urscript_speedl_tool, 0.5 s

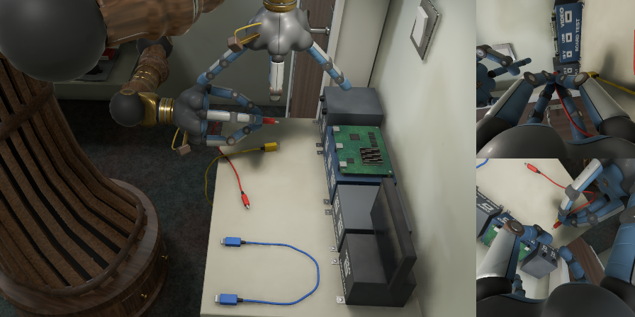R 76 493 721, 1 100 0, 5 0 100, 24, tips 0 -22 162, 149 0 155, 0 22 163, -146 0 158. L 39 573 725, 100 6 -6, -9 78 -62, 1, tips 0 11 179, 12 0 178, 0 -9 178, -9 0 178. Camera 679, 0 69 72, 100 0 0

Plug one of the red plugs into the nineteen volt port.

speedl(in_tool([0.008, -0.033, 0.001, -0.03, -0.03, 0.09]), a=5) # right
rq_move(217) # right
set_thumb([0.000, -0.006, 0.002]) # right
set_index([0.000, 0.000, 0.000]) # right
set_middle([0.000, 0.004, 0.001]) # right
set_ring([0.000, 0.000, 0.000]) # right
speedl(in_tool([-0.016, -0.011, 0.013, -0.04, -0.04, -0.06]), a=5) # left
rq_move(255) # left
set_thumb([0.000, 0.000, 0.000]) # left
set_index([0.000, 0.000, 0.000]) # left
set_middle([0.000, 0.000, 0.000]) # left
set_ring([0.000, 0.000, 0.000]) # left
